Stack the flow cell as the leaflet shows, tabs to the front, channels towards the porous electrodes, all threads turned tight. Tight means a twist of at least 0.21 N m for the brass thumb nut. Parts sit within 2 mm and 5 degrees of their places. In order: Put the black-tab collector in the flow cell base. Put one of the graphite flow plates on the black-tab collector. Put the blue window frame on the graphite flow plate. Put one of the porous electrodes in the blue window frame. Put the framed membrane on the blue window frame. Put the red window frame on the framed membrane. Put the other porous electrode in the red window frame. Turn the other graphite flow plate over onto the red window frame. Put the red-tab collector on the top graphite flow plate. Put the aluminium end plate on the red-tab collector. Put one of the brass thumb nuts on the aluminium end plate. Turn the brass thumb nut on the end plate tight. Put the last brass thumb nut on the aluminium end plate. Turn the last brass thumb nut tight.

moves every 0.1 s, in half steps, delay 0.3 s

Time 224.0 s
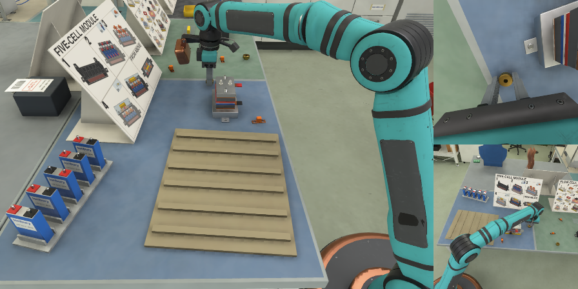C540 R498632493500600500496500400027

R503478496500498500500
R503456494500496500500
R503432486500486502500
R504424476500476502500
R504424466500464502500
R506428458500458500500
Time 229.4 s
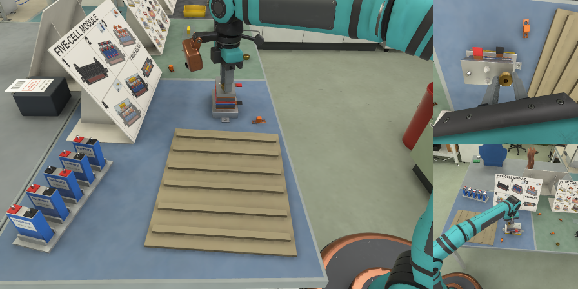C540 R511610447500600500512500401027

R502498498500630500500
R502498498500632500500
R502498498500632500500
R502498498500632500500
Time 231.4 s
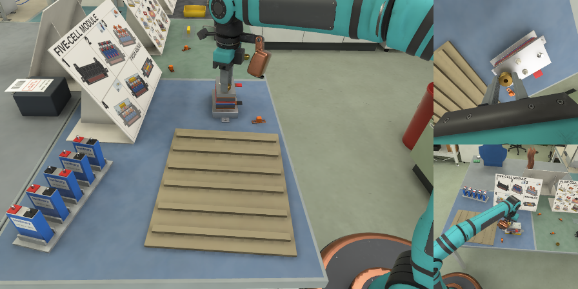C540 R511611447500600500536500593027

R502498500500486500508
R502498498500450500500
R502496498500412500500
R503496496500384500500
R502496498500376500500
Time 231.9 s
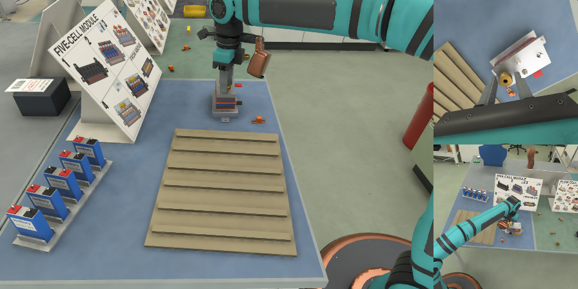C540 R511611447500600500531500595037

R502498498500374500500
R502496498500374500500
R502496498500374500500
R502496498502374502500
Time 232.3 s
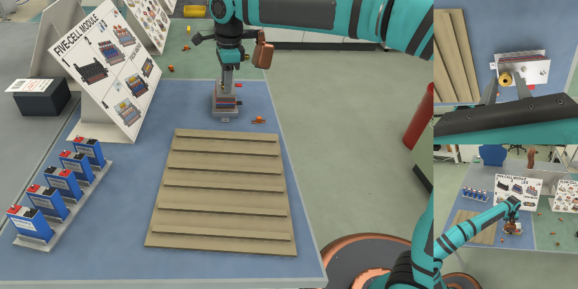C540 R511611447500600500465500594035

R502498498502374502500
R502498498500374502500
R502496498500374500500
R500496498500374500500
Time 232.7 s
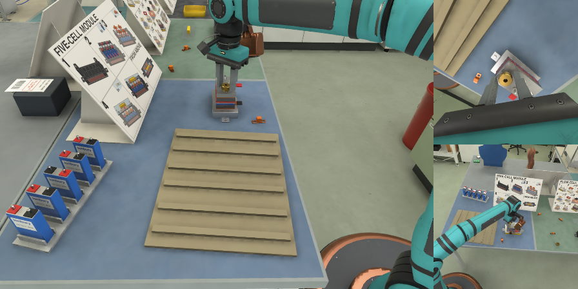C540 R511611447500600500410500543035

R502496498502374500500
R502498498500376500500
R502498498500376500500
R502498498500374502500
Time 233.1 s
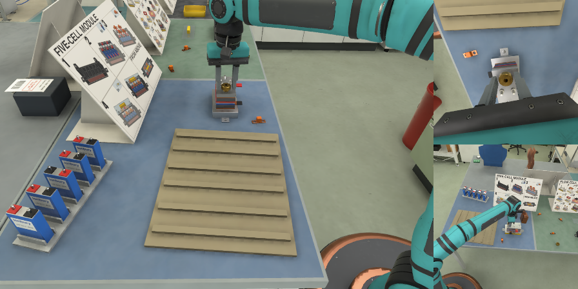C540 R511611447500600500405500468035

R502496498500374502500
R502496498500374502500
R502496498500374500500
R502498498500374500500
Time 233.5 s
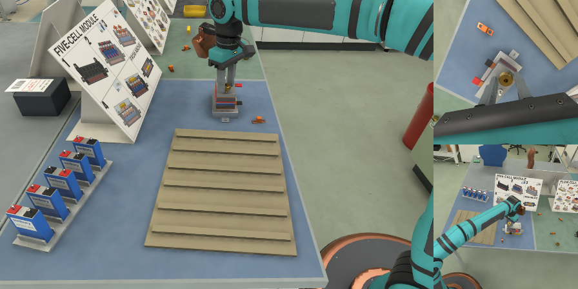C540 R511611447500600500455500411035

R502498498500374500500
R502496498500376500500
R502496498500374500500
R502496498500374500500
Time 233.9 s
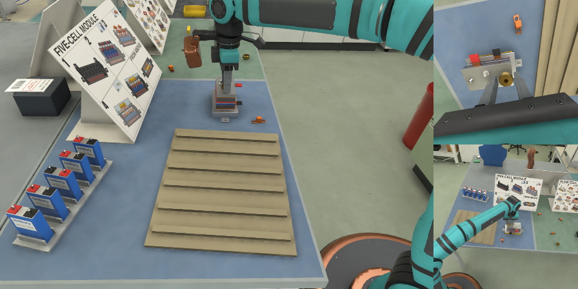C540 R511611447500600500529500404035

R502498498500374500500
R502498498500374500500
R502498498500374500500
R502496498500382500500
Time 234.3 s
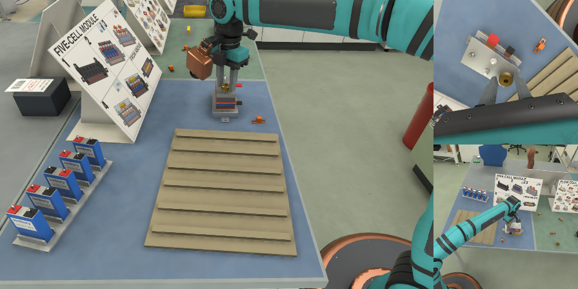C540 R511611447500600500588500452035

R502496498500414498500
R502496498500452498484
R500498498500486498500
R502498498500510500500
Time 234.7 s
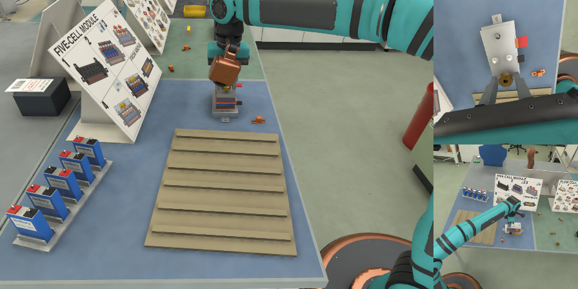C540 R511611447500600500597500524035

R502498498500550500500
R502498498500588500500
R502498498500616500490
R502498498500624500500
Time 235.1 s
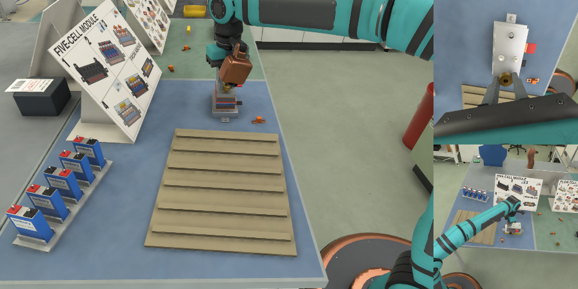C540 R511611447500600500594500533027

R502498498500626500500
R502498498500626500500
R502498498500626500500
R502498498502626500500
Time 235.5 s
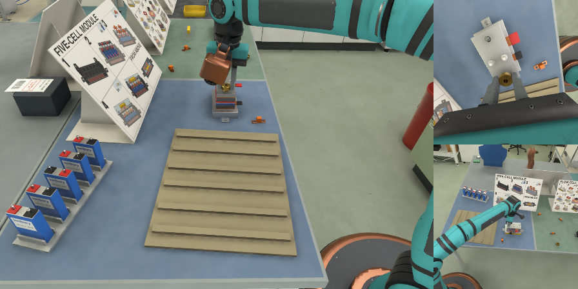C540 R511611447501600500594499466027

R502498498502626500500
R502498498502626500500
R502498498500626500500
R502498498502626500500
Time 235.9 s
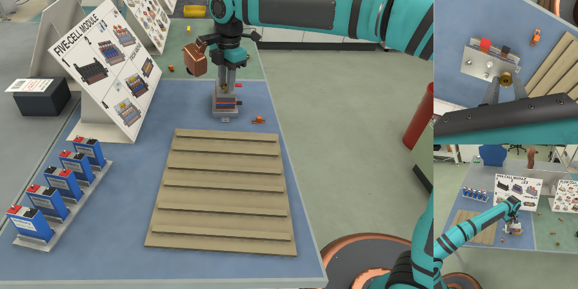C540 R511611447500600500544499410027

R502498500502626500500
R502498500502626500500
R502498500500626500500
R502498500502626500500
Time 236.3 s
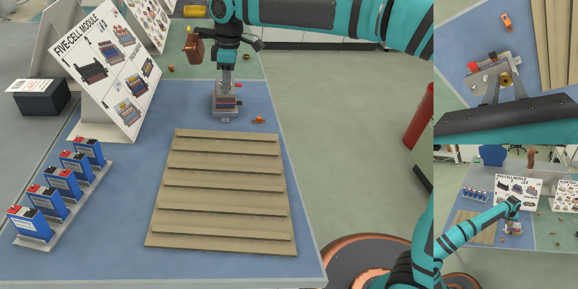C540 R511611447500600499469500405027

R502498500502626500500
R502498500502626500500
R502498500500624500500
R502498500500624498500
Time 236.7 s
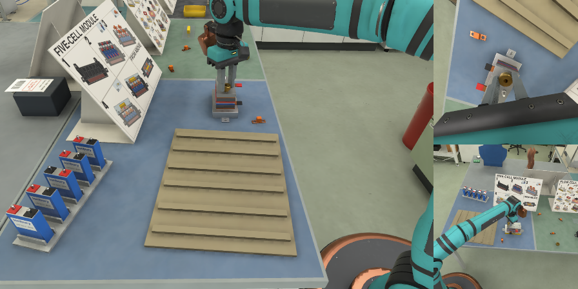C540 R511611447500600499412499453027

R502498500500626498500
R502498500500626498500
R502498498500626500500
R502498498500626500500
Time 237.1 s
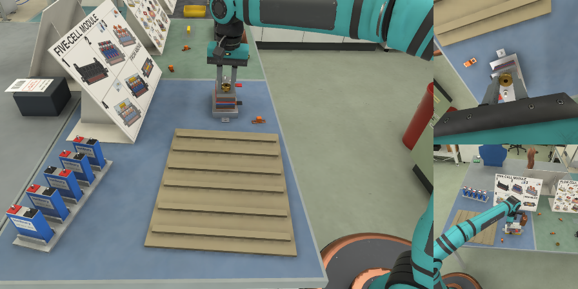C540 R511611447499600500402500518027

R502498498500626500500
R502498500500626500500
R502498500500626500500
R502498500500620500500
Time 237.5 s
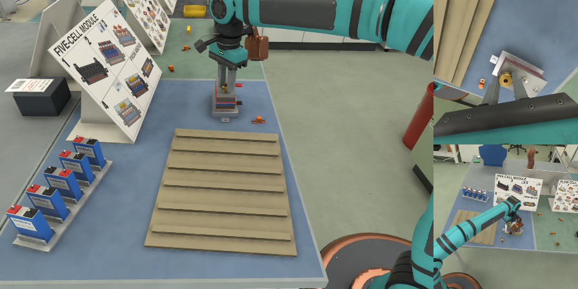C540 R511611447500600500451500587027

R502498500500588500500
R502498500500550500500
hold
hold
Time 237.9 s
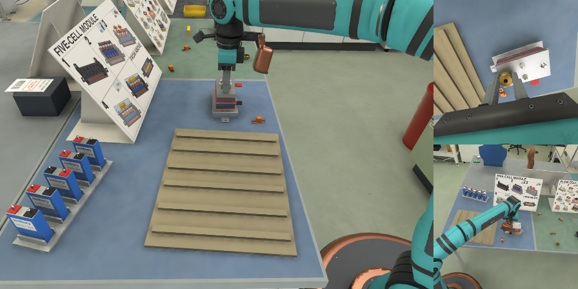C540 R511611447500600500523500597027

hold
R502498498500500500500
hold
hold
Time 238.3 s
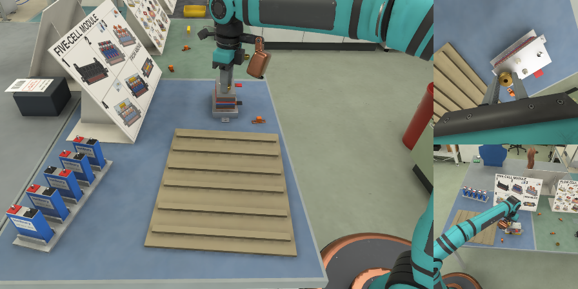C540 R511611447500600500537500593027

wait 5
R502496498500500500510
R502498498500496500508
R502498498500484500500
R502498498502448500500
R502496498502410500500
R502496498500384500500
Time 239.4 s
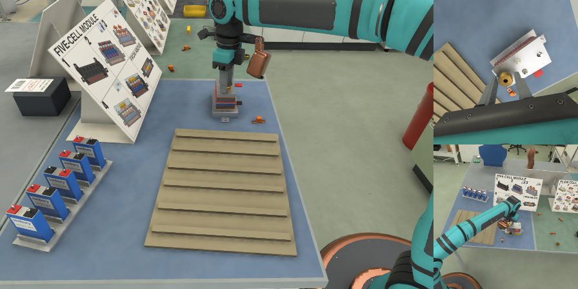C540 R511611447500600500534500594035

R502496498500376500500
R502498498500374500500
R500496498500374500500
R502496498500374500500
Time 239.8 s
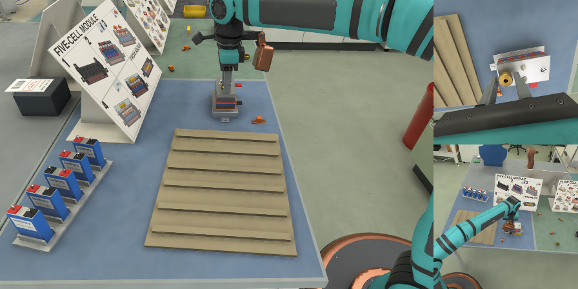C540 R511611447500600500474500597035

R500496498500374500500
R502498498500374502500
R503498496500374502500
R502498498502374502500
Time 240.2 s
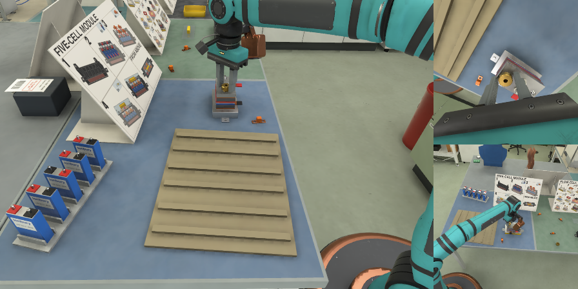C540 R511611447500600500414501551035

R502496498502374500500
R502496498502376500500
R502496498500376500500
R502498498500374500500
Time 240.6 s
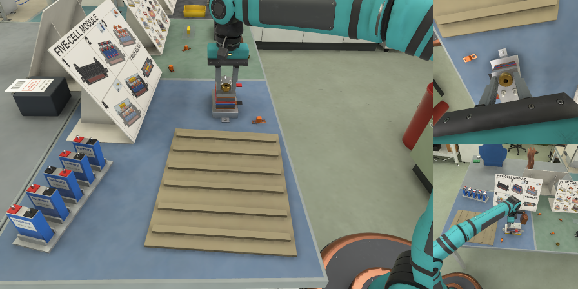C540 R511611447500600500403500477035

R502496498500374500500
R502498498500374500500
R502496498500374502500
R502498498498374502500
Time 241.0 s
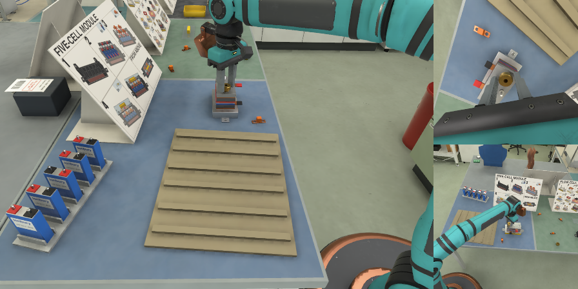C540 R511611447500600500446500416035

R502496498498374500500
R502496498500376500500
R502496498500374500500
R502496498500374500500
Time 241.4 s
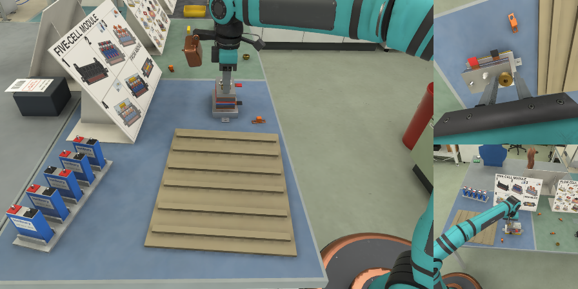C540 R511611447500600500520500402035

R502498498500374500500
R502498498500374500500
R502498498500374500500
R502496498500374500500
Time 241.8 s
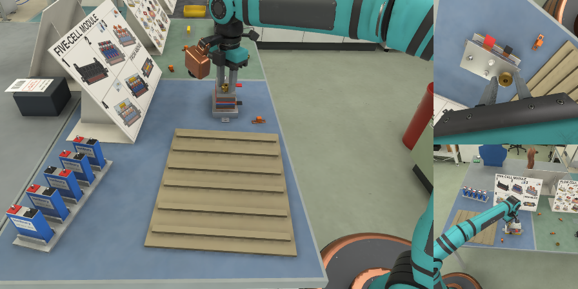C540 R511611447500600500577500436035

R502496498500382500500
R502496498500414500500
R502498498500452500484
R502498498500486500500
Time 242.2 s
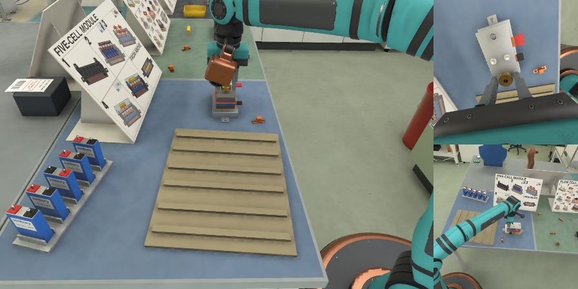C540 R511611447500600500600500508035

R502498498500510498500
R502498498500550500500
R502498498500588500491
R502498498500616500500
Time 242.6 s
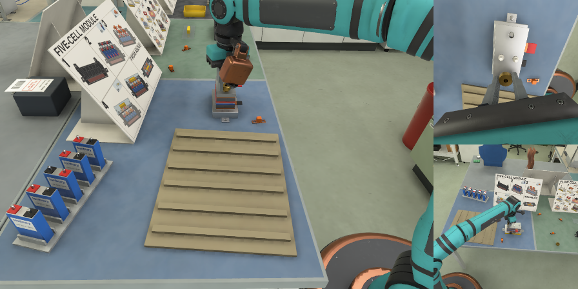C540 R511611447500600500594500535026

R502498498500624500500
R502498498500626500500
R502498498500626500500
R502498498500626500500
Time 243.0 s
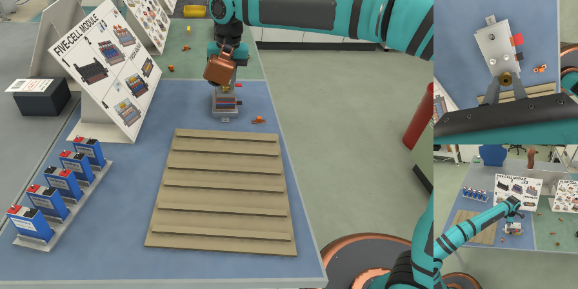C540 R511611447500600500597500476025

R502498498500626500500
R502498498500626500500
R502498498500626500500
R502498498500626500500
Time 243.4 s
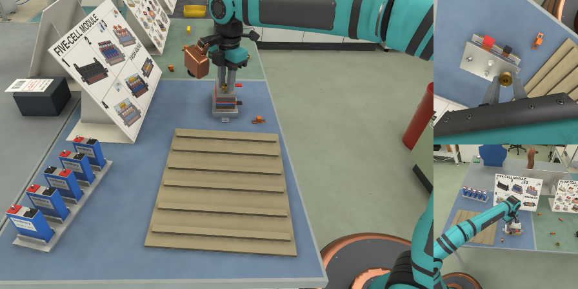C540 R511611447500600500553500415025

R502498498500626500500
R502498498500626500500
R502498498500626500500
R502498498500626500500
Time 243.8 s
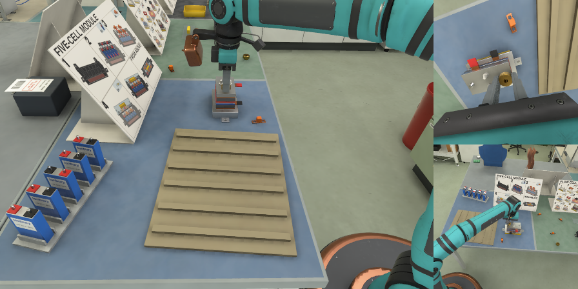C540 R511611447500600500478500402025

R502498498500626500500
R502498498500626500500
R502498498500626500500
R502498498500626500500
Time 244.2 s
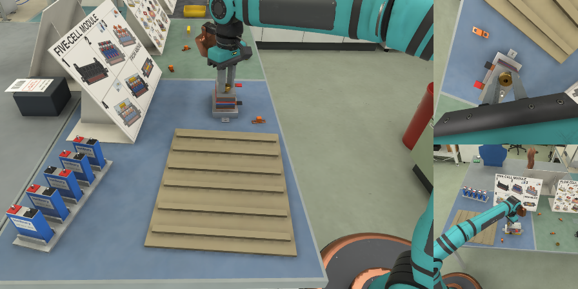C540 R511611447500600500416500445025

R502498498500626500500
R502498498500626500500
R502498498500626500500
R502498498500626500500
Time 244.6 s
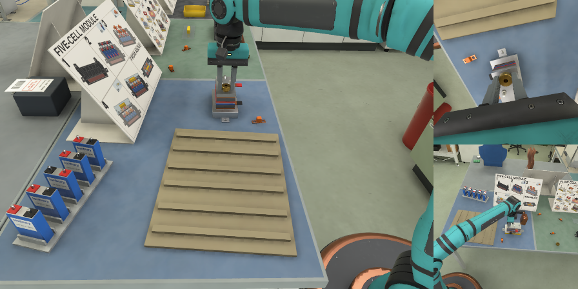C540 R511611447500600500402500519025

R502498498500624500500
R502498498500624500500
R502498498500626500500
R502498498500626500500
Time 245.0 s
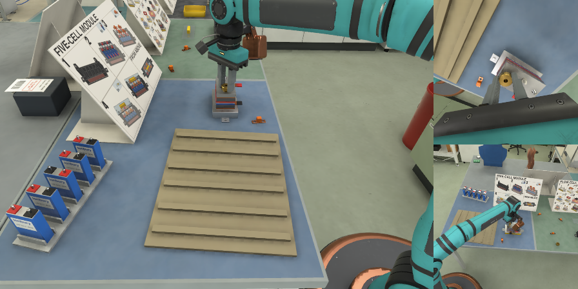C540 R511611447500600500443500582025

R502498498500620500500
R502498498500588500500
R502498498500550500500
R502498498500518500500
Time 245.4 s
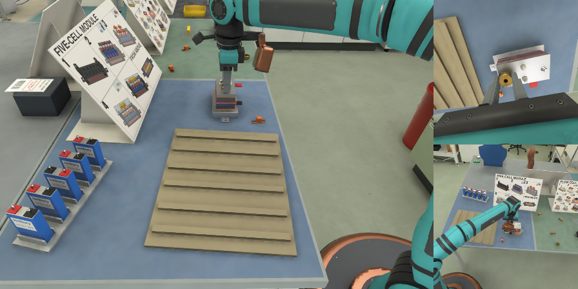C540 R511611447500600500515500599025

hold
hold
hold
R502498498500496500510
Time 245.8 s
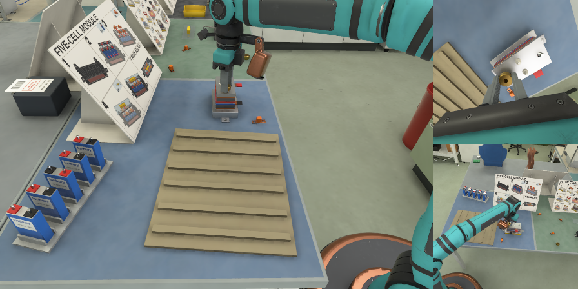C540 R511611447500600500536500593025

R502498498500486500500
R502498498500450500500
R502496498500412500500
R502496498500384500500
R502496498500374500500
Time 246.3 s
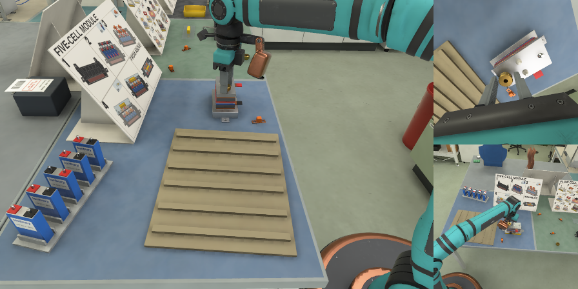C540 R511611447500600500527500596035

R500498498500374500500
R500498498500374500500
R502498498502374500500
R502496498502374500500
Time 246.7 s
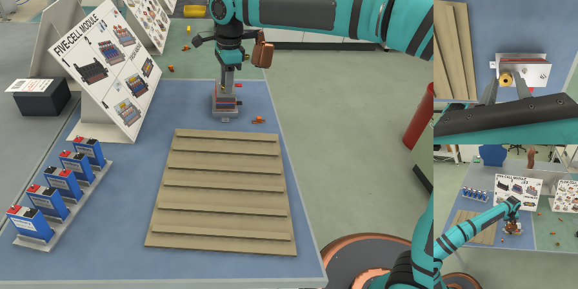C540 R511611447500600500456500590035

R502496498500374500500
R502496498500374500500
R502498498500374502500
R502496498500374502500
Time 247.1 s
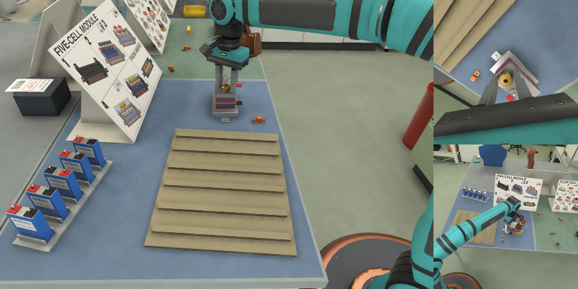C540 R511611447500600500406500534035

R502496498500374502500
R502496498500374500500
R502498498500376500500
R502498498500376500500
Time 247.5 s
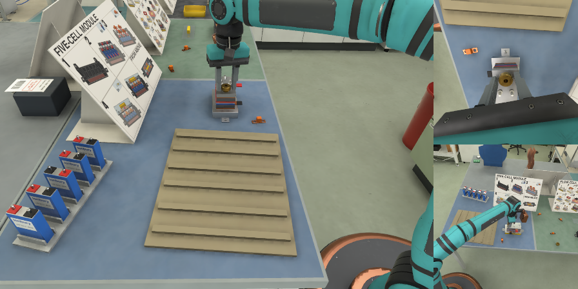C540 R511611447500600500409500459035

R502498498500374502500
R502496498500374502500
R502496498500374502500
R502496498500374500500
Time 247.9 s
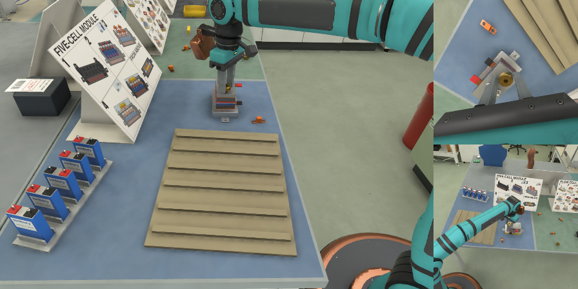C540 R511611447500600500463500407035

R502498498500374500500
R502498498500374500500
R502496498500374500500
R502496498500374500500
